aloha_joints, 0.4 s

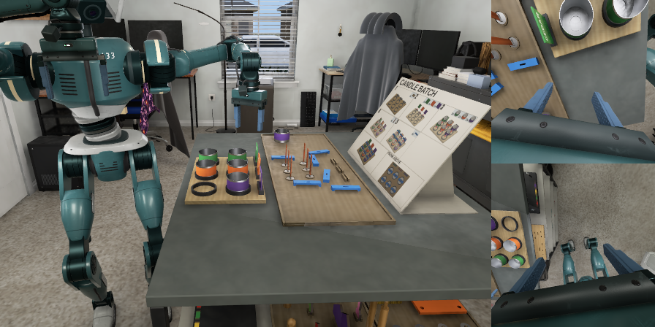R joints 120 13 -91 85 -61 97 -106, 416 1 275, 0 0 -100, 0 -100 0, 110. L joints 70 115 -70 124 -82 86 -36, 243 485 103, 0 -1 -100, -71 -70 0, 74. Torso joints 368. Base. Camera 1312 128 430, -88 28 -38, 31 95 0
[1.217, 2.011, -1.230, 2.159, -1.431, 1.501, -0.626, 0.68, 2.091, 0.224, -1.597, 1.484, -1.070, 1.700, -1.855, 1.00, 0.368, 0.000, 0.000, 0.000]

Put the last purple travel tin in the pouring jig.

[1.242, 2.141, -1.316, 1.934, -1.408, 1.485, -0.996, 0.68, 2.092, 0.224, -1.597, 1.483, -1.070, 1.701, -1.855, 1.00, 0.367, 0.000, 0.000, 0.000]
